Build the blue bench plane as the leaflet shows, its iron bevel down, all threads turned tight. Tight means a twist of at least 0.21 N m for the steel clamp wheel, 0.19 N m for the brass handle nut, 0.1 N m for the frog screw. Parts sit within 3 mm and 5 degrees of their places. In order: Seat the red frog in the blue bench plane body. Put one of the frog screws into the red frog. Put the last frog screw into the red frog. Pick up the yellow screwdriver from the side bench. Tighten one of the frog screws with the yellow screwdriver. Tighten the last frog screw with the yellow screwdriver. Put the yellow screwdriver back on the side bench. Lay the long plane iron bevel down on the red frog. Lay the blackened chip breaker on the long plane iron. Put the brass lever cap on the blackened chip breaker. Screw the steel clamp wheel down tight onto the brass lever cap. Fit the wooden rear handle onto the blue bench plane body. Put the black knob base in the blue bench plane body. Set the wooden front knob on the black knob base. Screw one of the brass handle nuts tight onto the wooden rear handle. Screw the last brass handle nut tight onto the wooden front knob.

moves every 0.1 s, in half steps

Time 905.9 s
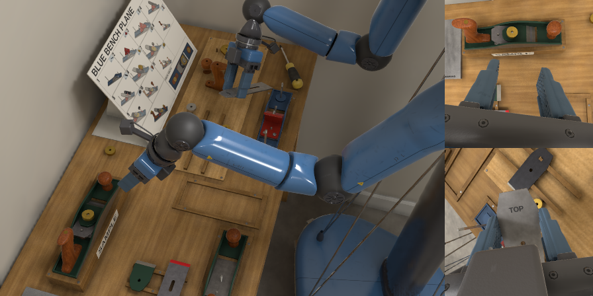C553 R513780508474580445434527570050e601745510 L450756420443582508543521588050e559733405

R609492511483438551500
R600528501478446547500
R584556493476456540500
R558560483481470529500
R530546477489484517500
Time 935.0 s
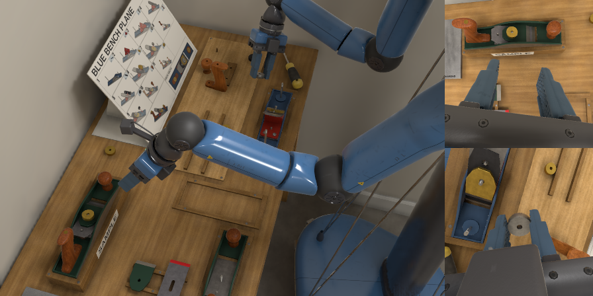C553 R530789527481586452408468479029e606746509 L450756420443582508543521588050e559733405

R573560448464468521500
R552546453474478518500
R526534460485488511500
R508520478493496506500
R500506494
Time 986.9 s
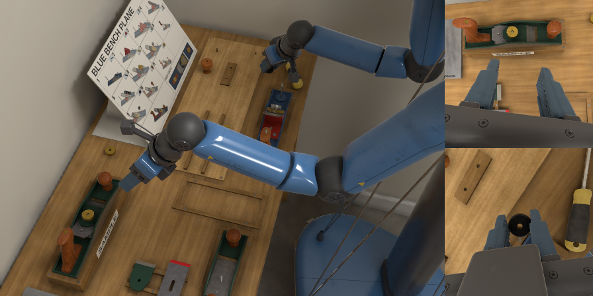C553 R538797548471588536586508551029e627744499 L451756420443582508543521588050e559733405

R553472415492454476500
R541490436491464478500
R526508459492476486500
R514510480496488494500
hold
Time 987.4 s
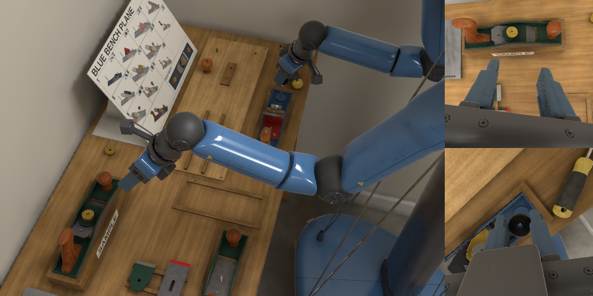C553 R546796536475594525572500570029e637742497 L450756420443582508543521588050e559733405

hold
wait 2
R500502500
R500504500501500498500
R500508500
R500510500
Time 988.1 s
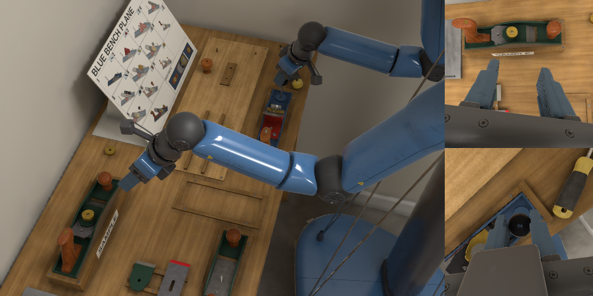C553 R546797536476594525572500570029e636742498 L450756420443582508543521588050e559733405

R500510500
R500510500
R500508500
R500504500
hold
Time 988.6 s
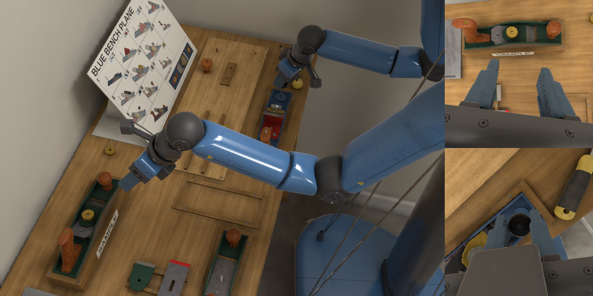C553 R546800536476594525572500570029e636742498 L450756420443582508543521588050e559733405

hold
R500516500
R500534500
R502544501
R502544501
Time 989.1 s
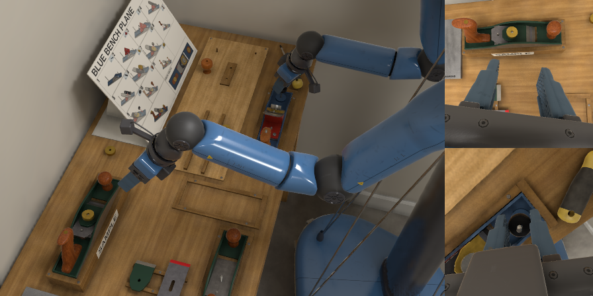C553 R546805536476594525572500570029e636742498 L450756420443582508543521588050e559733405

R500538500
R501532498
R501520498
R500510500
R502504501
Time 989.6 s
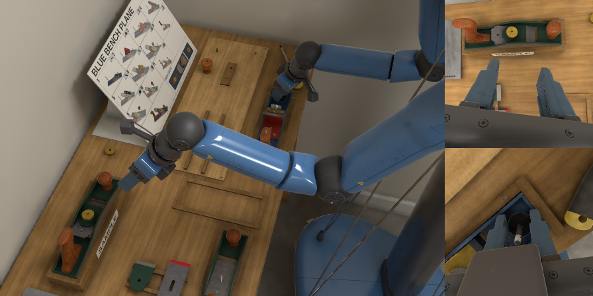C553 R546814536476594525572500570029e634743498 L450756421443582508543521588050e559733405

hold
hold
hold
R500500500500502500510
R500500500500502500508
hold
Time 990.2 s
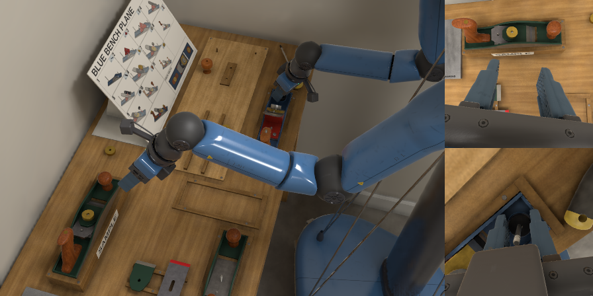C553 R546814536476594525572500569029e635743498 L450756420443582508543521588050e559733405

hold
R500500500
hold
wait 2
R507472492
R515444484
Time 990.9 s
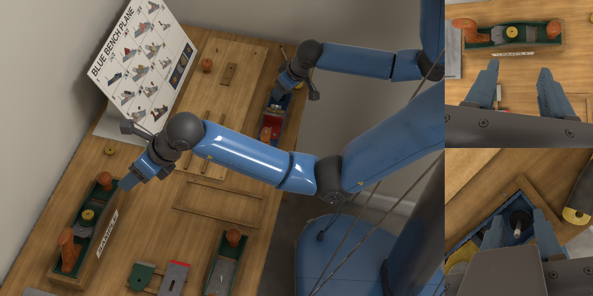C553 R547810535476594525572500569037e636742498 L450756421443582508543521588050e559733405

R518424479
R511418483501498503519
R464440504506492513500
R413474527510486525500
R385498544514484526500
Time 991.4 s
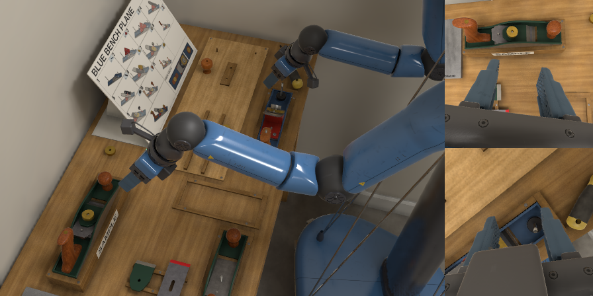C553 R537795536463589528567505574056e637742499 L451756420443582508543521588050e559733405

R380508553515484523500
R381512560511486515500
R386514564510486508500
R392512566508486501500
R400508567504486495500
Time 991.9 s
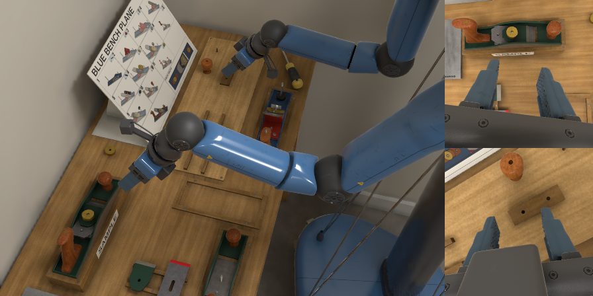C553 R505799553452582530556502583056e611746505 L450756420443582508543521588050e559733405

R420502560502490494500
R442498547502492494500
R469498525
hold
hold
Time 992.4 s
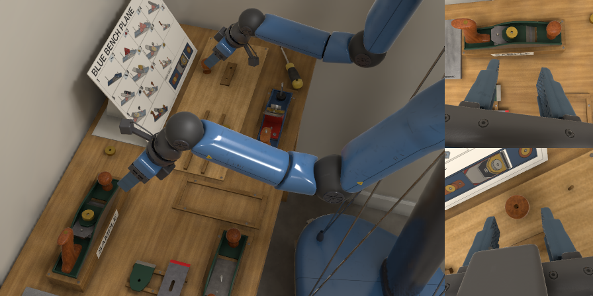C553 R495799561453584528552500586056e595744512 L450756421443582508543521588050e559733405

hold
R494512504
R484526509
R479536511
R476538512
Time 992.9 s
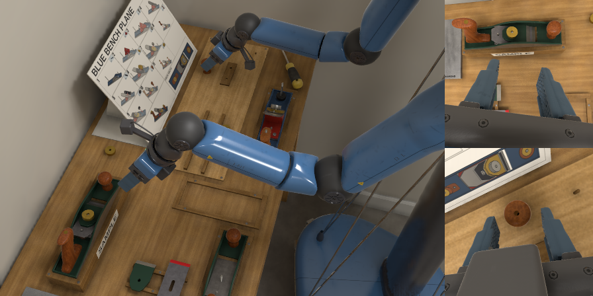C553 R492804563453584528552500586056e592743514 L450756420443582508543521588050e559733405

R479536511
R484528509
R492514504
hold
R501500498
hold
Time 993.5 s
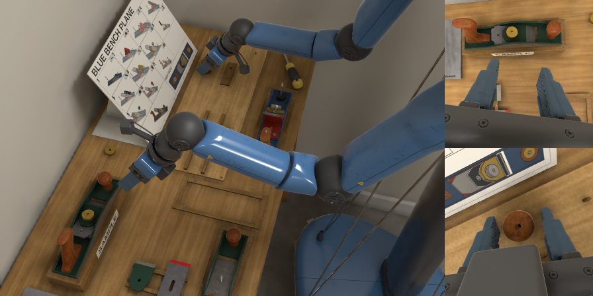C553 R488810565453584528552500586056e587742516 L450756420443582508543521588050e559733405

R500500500500500500476
hold
hold
hold
hold
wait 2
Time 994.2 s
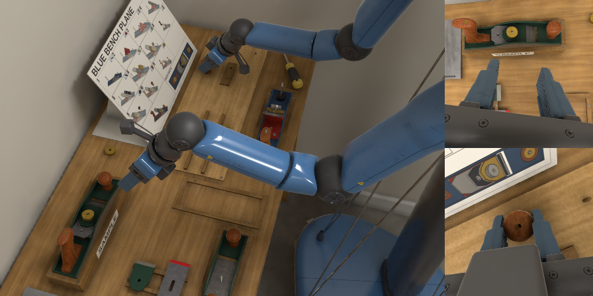C553 R488810565453584528552500586035e587742516 L450756421443582508543521588050e559733405

hold
R500498500500500500496
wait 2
R500474500
R506452496
R533454474501504503500
R563468451502510505500
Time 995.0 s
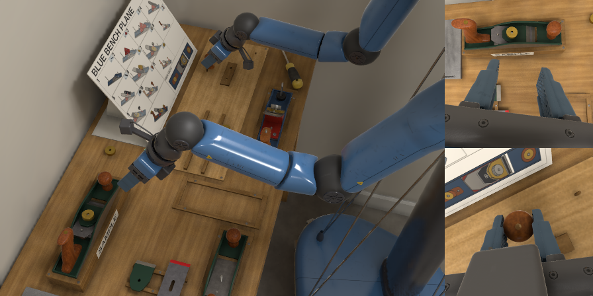C553 R493802561453583530554500584035e592743514 L450756421444582508543521588050e559733405

R585484438504512508500
R594494437504512508500
R599492441502512507500
R602484444499512504500
R604478451498512499500
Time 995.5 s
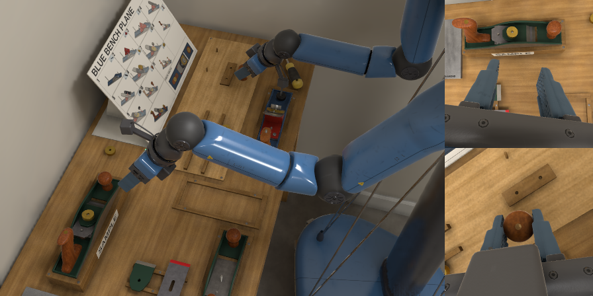C553 R520798545453580536563502578035e621745502 L450756420443582508543521588050e559733405

R603472458497512497500
R606466463496514492500
R601464470497514490500
R576482479498512493500
R549504489500508496500
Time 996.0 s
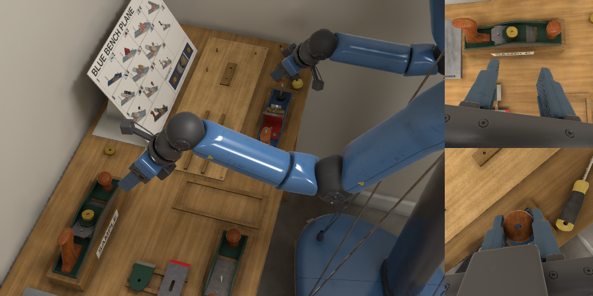C553 R544791536461583540571500570035e644739499 L451756420443582508543521588050e559733405

R524510494
hold
hold
hold
hold
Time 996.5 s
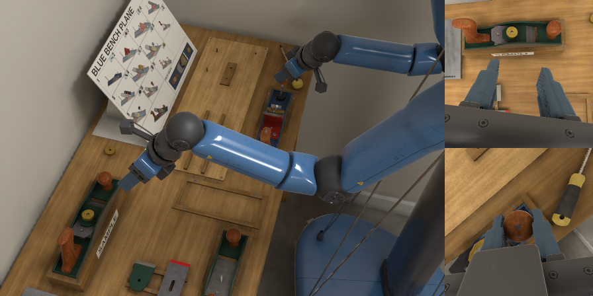C553 R546792536462584540572499569035e647738500 L450756421443582508543521588050e559733405

R500504500
R500508500
R500510500
R500510500497500501500
R500510500
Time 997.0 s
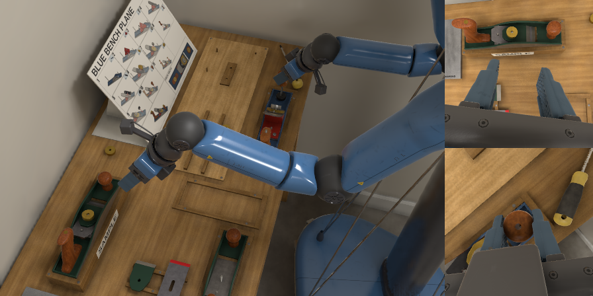C553 R546794536462584539572500569035e646739499 L450756421443582508543521588050e559733405

R500510500500500500500
hold
hold
hold
R500522500
R500542500
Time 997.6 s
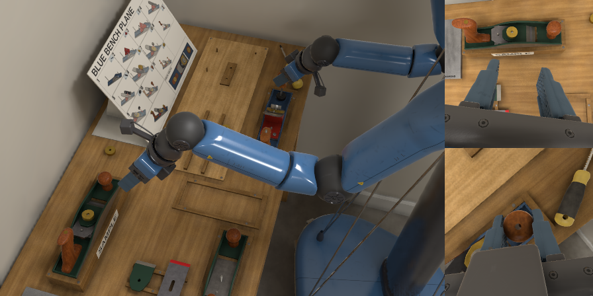C553 R545797536462584539572500569035e646739499 L450756420443582508543521588050e559733405

R502548501
R500544500
R501530498
R501516498
hold
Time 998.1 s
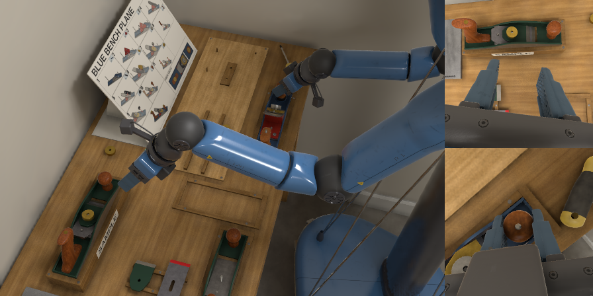C553 R546807536462584539572500569035e645739500 L450756421443582508543521588050e559733405

hold
hold
R500500500500500500513
hold
hold
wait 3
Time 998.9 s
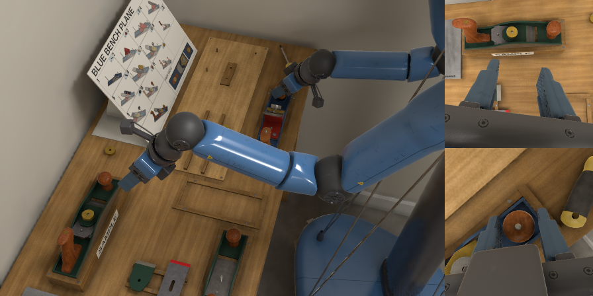C553 R546807536462584539572500569048e644739500 L450756420443582508543521588050e559733405

hold
hold
R510478491
R518458481500500500493
R509444469499496502500
R491440462498492506500
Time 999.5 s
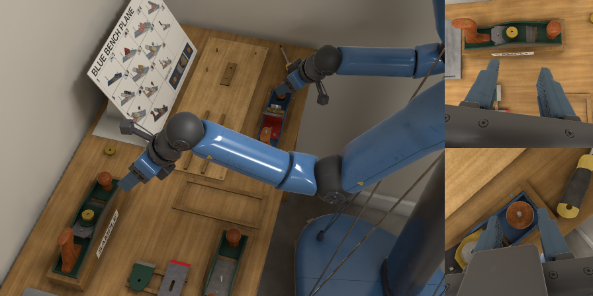C553 R548800532461584539571501570042e649738502 L450756420443582508543521588050e559733405

R450454458496484509500
R412478456496478509500
R397508455494476500500
R402532455490476486500
R411546452490476471500
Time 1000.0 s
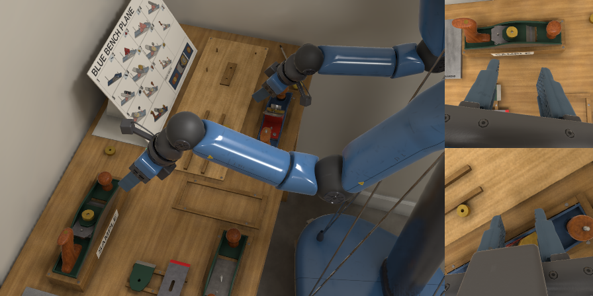C553 R527797520455585526557505582041e633743506 L450756421443582508543521588050e559733405

R418550450488474459500
R423538443482470451500
R430518442480468445500
R445498452482472452500
R464486465485478467500
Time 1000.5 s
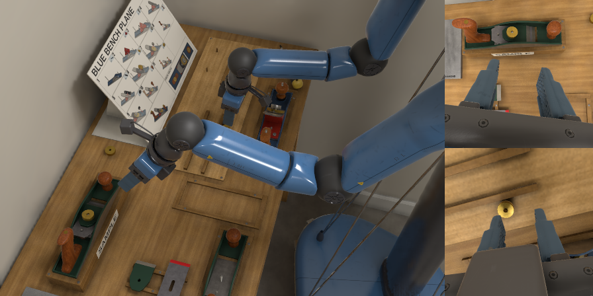C553 R507805506492600504533498594041e591744505 L450756420443582508543521588050e559733405

R484488481490488481500
hold
hold
hold
hold
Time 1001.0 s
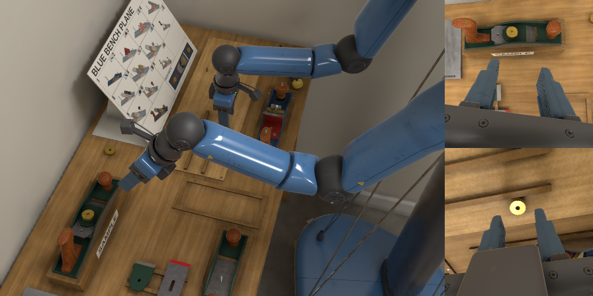C553 R505803503500600500528500596041e584742505 L451756421443582508543521588050e559733405

hold
R497502501
hold
hold
R500498500
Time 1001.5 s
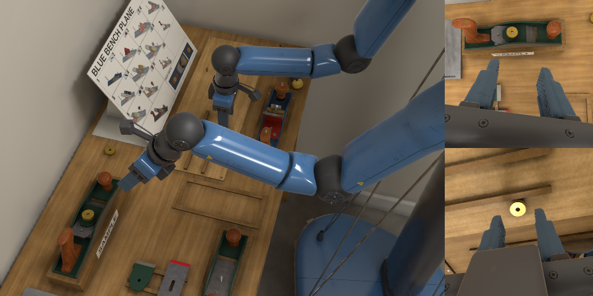C553 R504804503500600500528500596041e584742505 L450756420443582508543521588050e559733405

hold
hold
R501522498
R499542497
R499550497
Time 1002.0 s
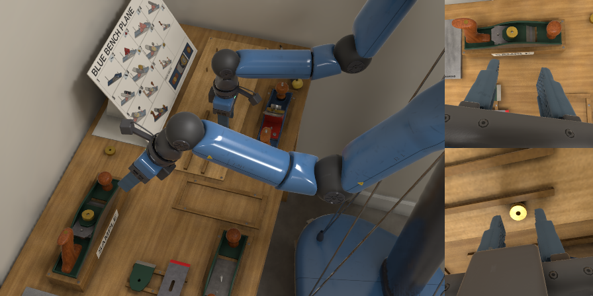C553 R504808503500600500528500596041e584742505 L450756420443582508543521588050e559733405

R501546498
R503528499
R500508500
hold
hold
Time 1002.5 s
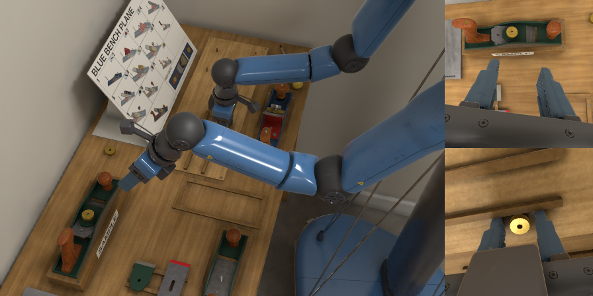C553 R504815503500600500528500596041e582741505 L450756420443582508543521588050e559733405

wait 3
R503498499
hold
hold
R500500500
hold
R500500500500500500480
hold
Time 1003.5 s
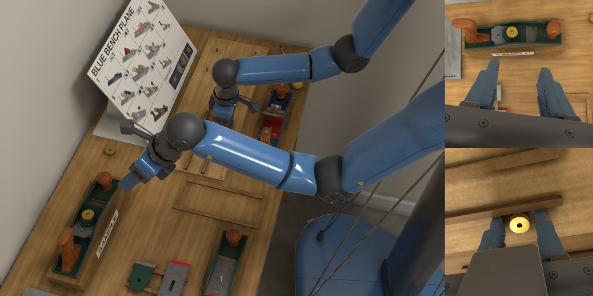C553 R504815503500600500528500596041e583741505 L450756420443582508543521588050e559733405

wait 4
R500498500500500500495
hold
hold
hold
R500474500
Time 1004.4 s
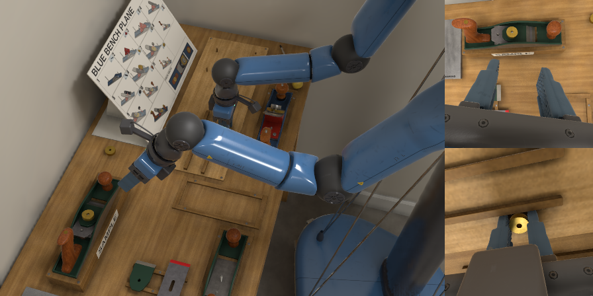C553 R504815503500600500528500596024e583741505 L450756420443582508543521588050e559733405

R501448498501494503500
R509434486502468507500
R517430472500442511500
R524440464503424514500
R529452462504414517500
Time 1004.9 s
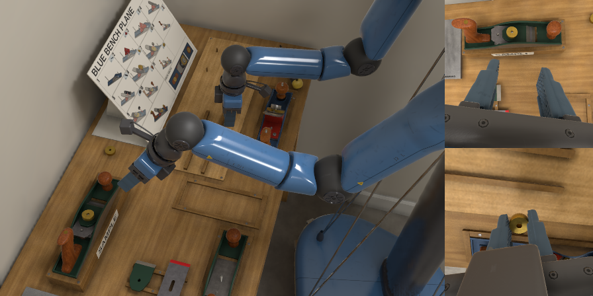C553 R507798498492600500490499599024e592744504 L450756420443582508543521588050e559733405

R536456462508410514500
R537458463509408510500
R541464464511408506500
R544470467511410500500
R545474470511410493500
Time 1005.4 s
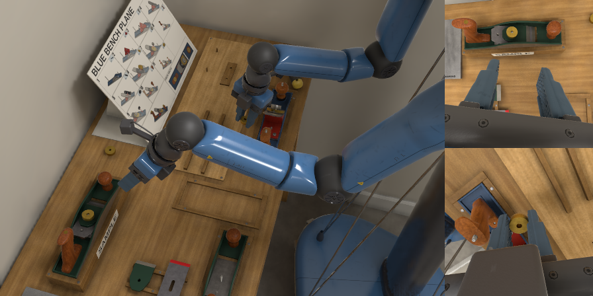C553 R517788489484599498423489563024e604746504 L450756420443582508543521588050e559733405

R547478473513410488500
R548480475512412485500
R546484479508420484500
R535500485505440487500
R522514491503462493500
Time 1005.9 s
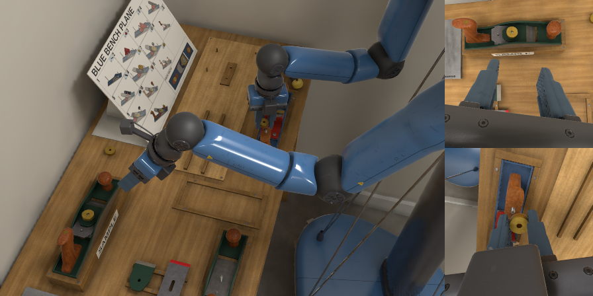C553 R530784482498600500401498484024e605746504 L450756420443582508543521588050e559733405

R510514495501482496500
hold
hold
hold
R500500500
R500504500
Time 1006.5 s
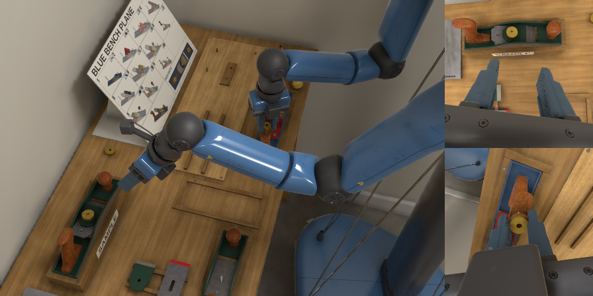C553 R531786481500600501403500476024e605746504 L450756420443582508543521588050e559733405

R499508502
R499510502
R500508500
R502508501
R500510500
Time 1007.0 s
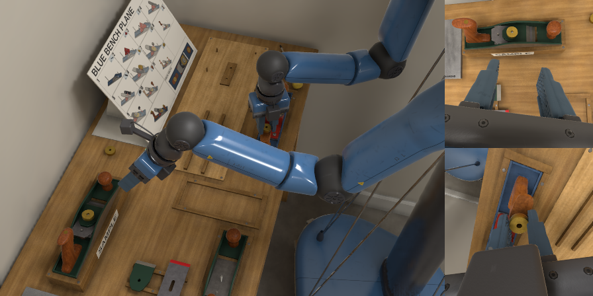C553 R531788481500600500403500476024e606746504 L450756420443582508543521588050e559733405

R500504500
hold
hold
R500502500500550500506
R500502500497600501500
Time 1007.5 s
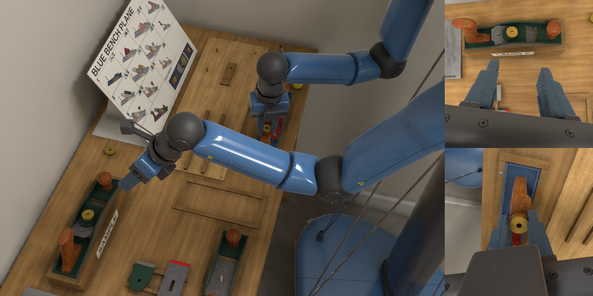C553 R531788481500600500400500501024e606746504 L450756420443582508543521588050e559733405

R500502500497616501500
R500502500500618500500
R500502500501618498500
R500502500500618500500
R498502499500618500500
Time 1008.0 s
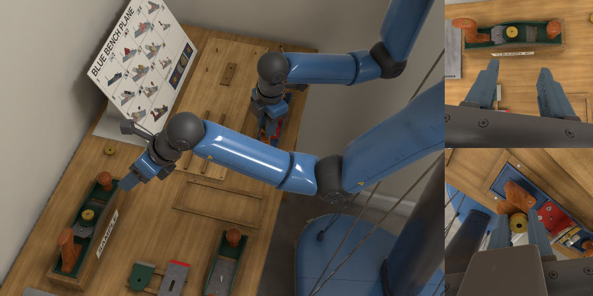C553 R531788481500600500456500590024e606746504 L450756420443582508543521588050e559733405

R498502499498618499500
R498502499500618500500
R498500499500618500500
R500500500500620500500
R500500500500620500500
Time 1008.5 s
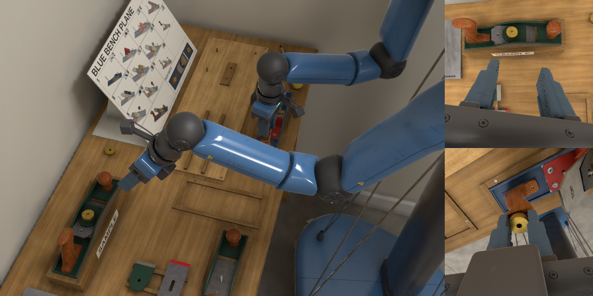C553 R531789481500600500562500578024e606746504 L450756420443582508543521588050e559733405

R500500500500616500500
R499500502500616500500
R499500502500618500500
R499500502500618500500
R500500500500618500500
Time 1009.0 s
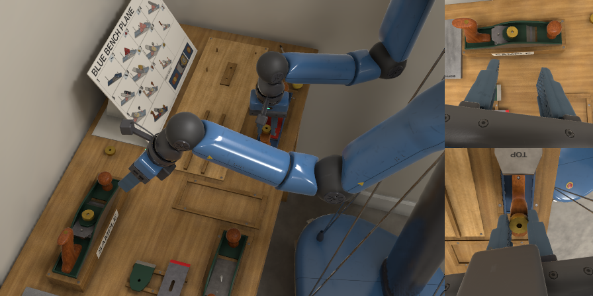C553 R531789481500600500598500479024e606746504 L450756420443582508543521588050e559733405

R500500500500618500500
R500500500500616500500
R500500500500608500500
R500500500500568500500
R500500500500524500500
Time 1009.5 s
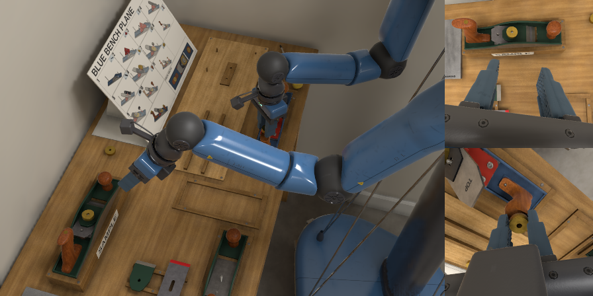C553 R531789481500600500550500413024e606746504 L450756420443582508543521588050e559733405

hold
hold
R500500500500500500510
R500500500500500500508
hold
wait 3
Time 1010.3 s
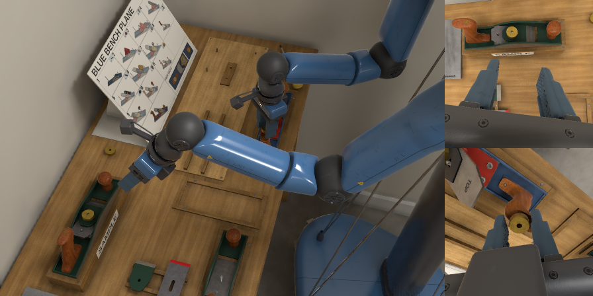C553 R531789481500600500548500412032e606746504 L450756420443582508543521588050e559733405

R500500500500474500500
R500500500500430500500
R500500500500400500500
R502500501500390500500
R502500501500388500500
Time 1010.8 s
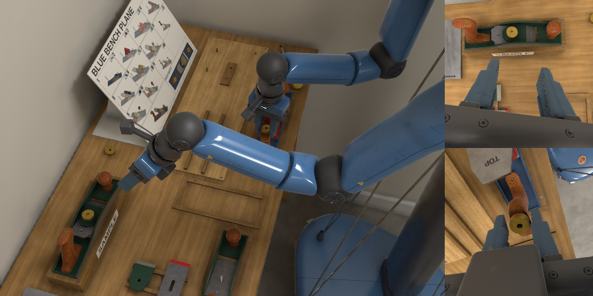C553 R531789481500600500592500461032e606746504 L450756420443582508543521588050e559733405

R500498500500390500500
R500498500500390500500
R500500500500388500500
R500500500500388500500
R500500500500388500500
